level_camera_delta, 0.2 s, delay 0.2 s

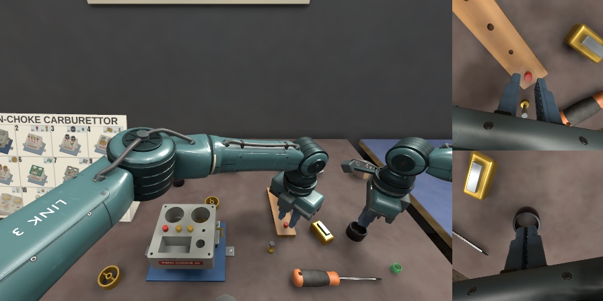R 350 453 308, -1 100 0, 50 0 87, 4. L 160 462 318, 0 100 0, 65 0 -76, 22. Base. Head 0 37. Camera 519, 0 60 80, 100 0 0

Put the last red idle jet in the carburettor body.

R500500500500500500503 L500518500500500500500 B500500500
